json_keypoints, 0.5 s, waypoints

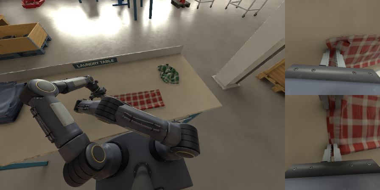R 403 231 837, 19 -31 -93, -2 -95 31, 6. L 518 220 839, -23 -31 -92, -2 -95 32, 16. Base. Head -12 57. Camera 41 -12 1570, 53 -11 -84, -20 -98 0
{"right": {"points": [381.2, 267.3, 948.9, 403.7, 242.7, 832.9, 403.2, 218.4, 840.8]}, "left": {"points": [545.7, 257.4, 949.6, 517.7, 203.4, 844.6, 518.5, 237.1, 833.1]}, "base": [0.0, 0.0, 0.000], "head": [-0.202, 1.002]}

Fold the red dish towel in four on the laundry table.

{"right": {"points": [380.1, 267.9, 948.6, 403.1, 248.1, 830.9, 402.3, 212.6, 842.7]}, "left": {"points": [544.9, 261.6, 948.2, 517.3, 209.9, 842.2, 518.1, 241.2, 831.9]}, "base": [0.0, -0.1, 0.000]}
